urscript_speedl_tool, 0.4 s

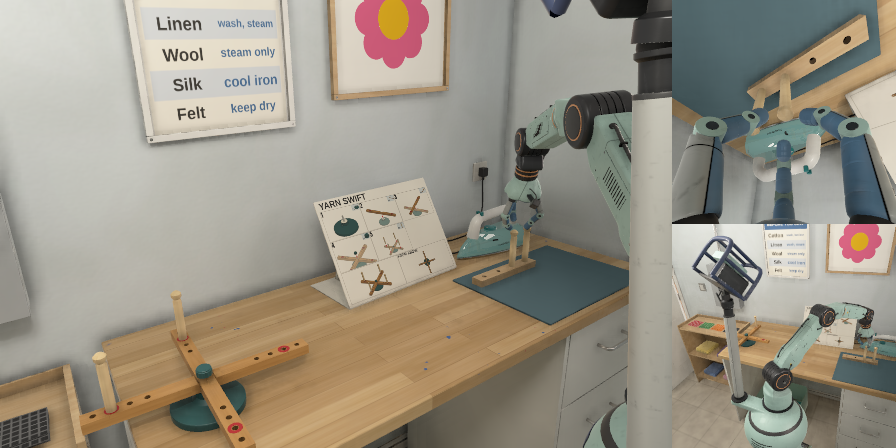R 502 453 1322, 0 97 26, -87 -13 48, 40, tips 0 -28 146, 24 14 146, -25 14 146. Base. Camera 618, -1 31 95, 100 4 0

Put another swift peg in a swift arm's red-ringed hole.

speedl(in_tool([0.010, -0.003, 0.084, 0.00, 0.00, 0.00]), a=5)
rq_move(197)
set_thumb([0.000, 0.010, 0.000])
set_index([-0.005, -0.004, 0.000])
set_middle([0.008, -0.005, 0.000])
set_base([0.000, 0.000, 0.000])
